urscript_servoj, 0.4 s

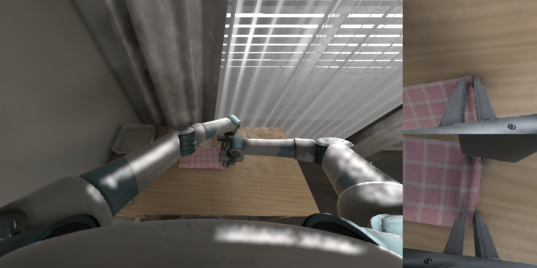R joints 50 37 -95 105 48 -68 77, 463 -159 773, 5 5 -100, 0 -100 -5, 15. L joints 55 -19 -88 32 -120 74 56, 584 -157 774, -4 5 -100, -1 -100 -5, 16. Torso joints 876. Base. Head 0 54. Camera 128 -3 1591, 58 0 -82, 0 -100 0
servoj([0.8791, 0.6404, -1.6656, 1.8241, 0.8369, -1.1951, 1.3417]) # right
rq_move(225) # right
servoj([0.9608, -0.3249, -1.5383, 0.5672, -2.0905, 1.2844, 0.9712]) # left
rq_move(224) # left
set_torso([0.876])
set_base([0.000, 0.000, 0.0000])
set_head([-0.0023, 0.9507])

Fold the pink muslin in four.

servoj([0.8750, 0.6303, -1.6642, 1.8193, 0.8331, -1.1955, 1.3467]) # right
rq_move(238) # right
servoj([0.9597, -0.3036, -1.5406, 0.6001, -2.0919, 1.2913, 0.9826]) # left
rq_move(237) # left
set_base([0.000, 0.000, -0.0002])
